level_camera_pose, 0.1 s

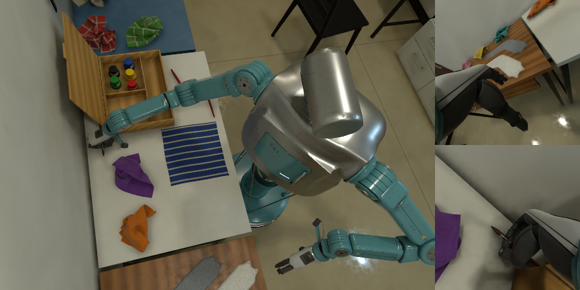R -332 1275 469, 0 100 0, -98 0 -21, 0, tips 18 35 106, 19 56 107, 6 44 65. L 420 1182 26, 0 100 1, 84 -1 54, 96, tips 15 12 123, 21 -106 124, 4 -106 125. Base. Camera 1275, 11 92 36, 99 -12 0
R417819367500600500402500479000t500500500i500500500m500500500 L605796257500600501584499554096t500500500i500500500m500500500 B500500500

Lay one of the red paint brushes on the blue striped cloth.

R417816367500600500402500479000t501503499i500498499
